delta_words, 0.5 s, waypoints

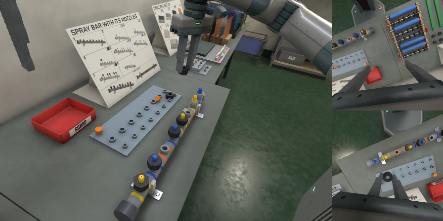R 92 281 613, -1 100 1, -83 0 -56, 33. L -258 151 238, 0 100 0, -63 0 -78, 128. Base. Camera 470, 6 61 79, 99 -10 0

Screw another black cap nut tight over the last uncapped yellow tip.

R right 51 down 19 near 44 tipnear 1 ccw 22 tipright 1 close 33 L right 0 B500500500
